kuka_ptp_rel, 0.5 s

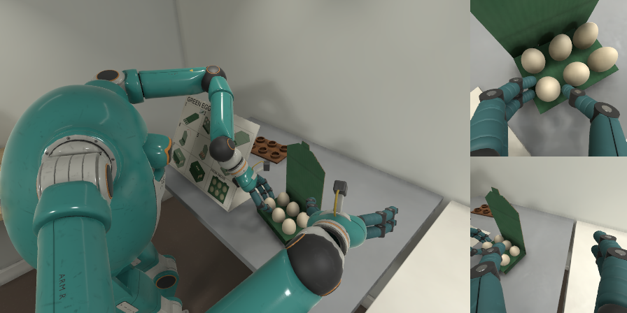R joints 7 72 19 109 110 -45 46, 506 -362 254, 71 60 -37, 68 -72 15, 126, tips 0 -75 145, 12 74 147, -12 74 146. L joints 102 26 -96 108 -133 70 8, 449 -84 54, 51 -19 -84, -35 -94 -1, 38, tips 0 28 146, 12 -26 147, -12 -28 147. Torso joints 461. Base. Camera 204 -693 644, 20 82 -54, 96 -27 -6

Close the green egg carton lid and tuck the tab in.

R: PTP_REL {A1 0.04, A2 -0.03, A3 -0.12, A4 -0.06, A5 -0.01, A6 0.00, A7 -0.05}
L: PTP_REL {A1 5.26, A2 2.86, A3 3.34, A4 4.28, A5 6.41, A6 2.37, A7 -0.68}
L: GRIP(39.0)
